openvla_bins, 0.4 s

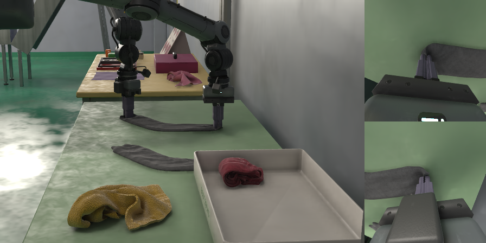R 114 8 1834, 0 97 24, 100 -1 6, 3. L -185 -26 1971, 0 97 24, 59 19 -79, 2. Base. Camera 1260, 0 -97 -24

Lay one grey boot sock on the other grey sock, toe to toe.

129 98 121 128 128 128 15 128 98 121 128 128 128 0 128 128 128
